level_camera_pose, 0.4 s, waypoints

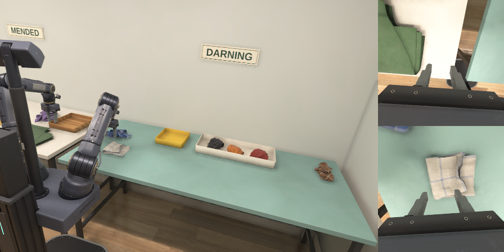R -485 749 1479, 0 100 0, 96 0 -28, 59. L -883 679 1510, 0 100 0, 96 0 -27, 40. Base. Camera 861, 3 40 92, 100 -8 0
R379687620500600500596500472059 L279670627500600500596500473040 B500500500

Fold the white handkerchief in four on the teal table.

R381691619500600500596500472019
